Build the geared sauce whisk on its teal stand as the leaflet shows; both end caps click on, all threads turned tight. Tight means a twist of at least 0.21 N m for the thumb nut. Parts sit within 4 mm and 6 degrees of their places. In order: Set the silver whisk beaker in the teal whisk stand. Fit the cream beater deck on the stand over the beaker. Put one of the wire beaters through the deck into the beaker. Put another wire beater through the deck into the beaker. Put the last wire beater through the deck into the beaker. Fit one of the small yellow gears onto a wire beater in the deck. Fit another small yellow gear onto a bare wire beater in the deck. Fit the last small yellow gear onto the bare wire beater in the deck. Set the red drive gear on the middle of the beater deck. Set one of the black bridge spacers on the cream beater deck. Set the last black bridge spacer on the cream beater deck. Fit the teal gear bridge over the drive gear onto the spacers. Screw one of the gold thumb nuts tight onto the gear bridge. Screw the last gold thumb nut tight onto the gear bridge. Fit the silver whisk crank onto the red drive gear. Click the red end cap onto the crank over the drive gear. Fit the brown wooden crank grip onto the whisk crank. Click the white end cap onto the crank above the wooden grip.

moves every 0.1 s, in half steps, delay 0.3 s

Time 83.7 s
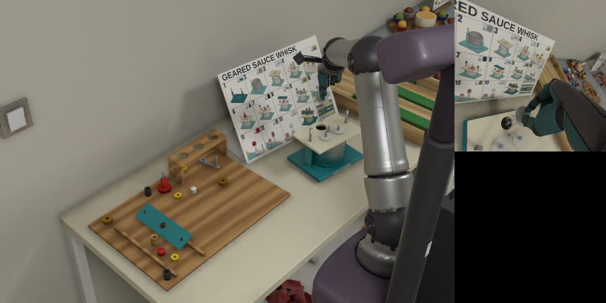C538 R572755641500600500504500600000t515537624i516555626m506544566r490541559l478540554e577664533

R501500496
hold
hold
hold
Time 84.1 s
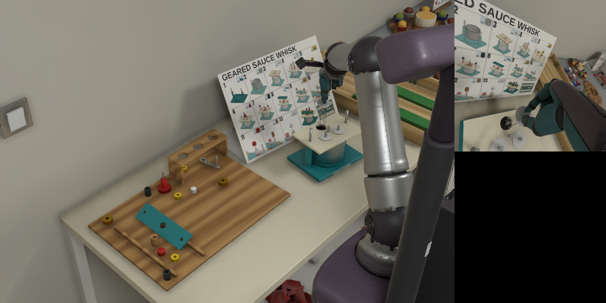C538 R573758641500600500504500600000t515537624i516555626m506544566r490541559l478540554e578665535

hold
R499498496
R497498495
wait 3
R499502496503500499500
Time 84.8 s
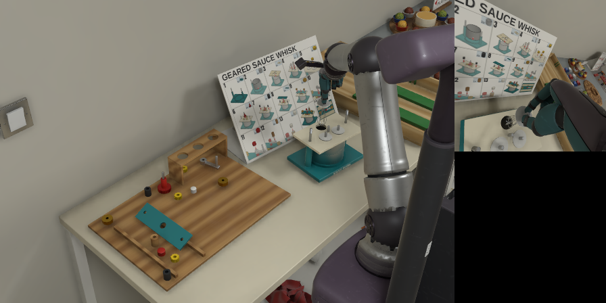C538 R573758641500600500504500600000t515537624i516555626m506544566r490541559l478540554e578665535

R500504494504500499500
R500510494506500500500
R501514496506500500500
R501522496
R501530498
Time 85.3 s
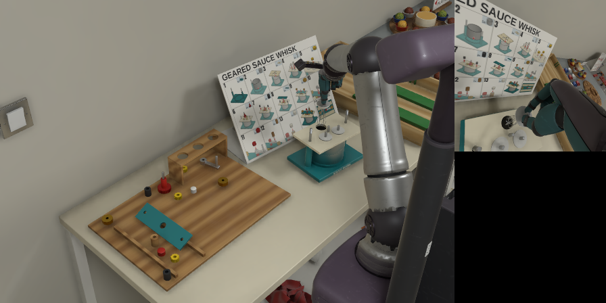C538 R573759641501600502504498600000t515537624i516555626m506544566r490541559l478540554e577665534

R501544496
R501556498
R501564498
R501566498
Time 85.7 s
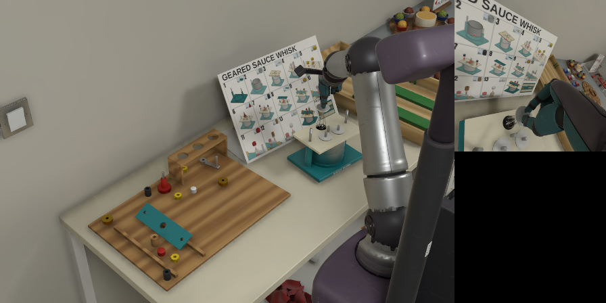C538 R573763640501600504504496600000t515537624i516555626m506544566r490541559l478540554e577665535

R501556498
R501544496
R501524496
hold
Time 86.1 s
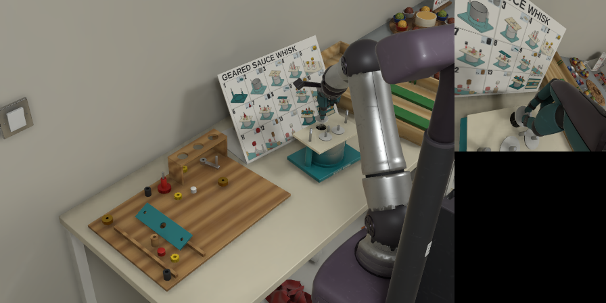C538 R573775640501600504504496600000t515537624i516555626m506544566r490541559l478540554e575671541

Rt500505499i501494498r500501500
Rm500500501l501500501
Rr500500501
Rt500504499i500496499
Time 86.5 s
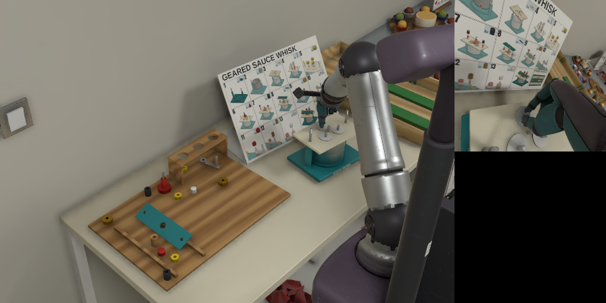C538 R573780640501600504504496600000t515537624i516555626m506544566r490541559l478540554e575672543

Rt500501500i500499500r500500499l500500499
Rt500499500i500501500m500500499r500500499
R501496498t500497500i500503500
R501494498t500495500i499505500
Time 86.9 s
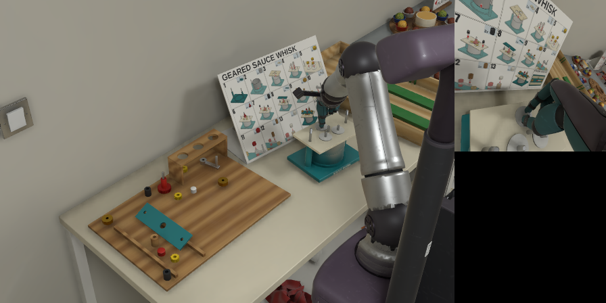C538 R573780640501600504504496600000t515536625i516556626m506544567r490541560l479540555e575672543

R501484498t500493499i499508499m500500502r500500502l500499502
R501474498t500497499i499505499l501498503
R501468498m500500502l501498503
R501470498t501500500m500500502r500500502l501499502
